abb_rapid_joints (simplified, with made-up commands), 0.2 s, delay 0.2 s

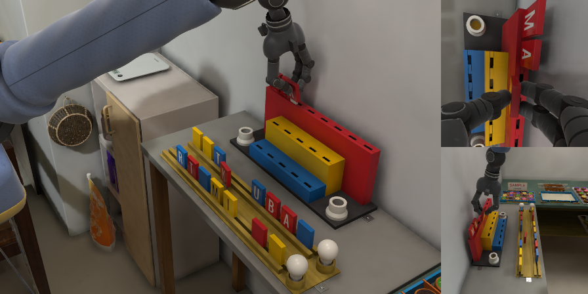R joints -38 130 39 107 -66 12 154, 792 -454 229, 29 -7 -96, 92 -25 30, 7, tips 0 -15 176, 15 15 178, -15 14 178. Torso joints 570. Camera -241 -1166 841, 61 57 -54, 68 -73 0
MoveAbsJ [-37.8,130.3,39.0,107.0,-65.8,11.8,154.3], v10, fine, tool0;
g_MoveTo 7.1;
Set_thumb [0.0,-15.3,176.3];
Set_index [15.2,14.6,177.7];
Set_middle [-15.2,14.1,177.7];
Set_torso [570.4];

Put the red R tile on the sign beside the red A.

MoveAbsJ [-38.6,131.4,39.2,105.3,-64.8,11.5,154.0], v40, fine, tool0;
g_MoveTo 0.0;
Set_thumb [0.0,-6.4,172.9];
Set_index [15.2,8.2,175.2];
Set_middle [-15.2,7.6,175.2];
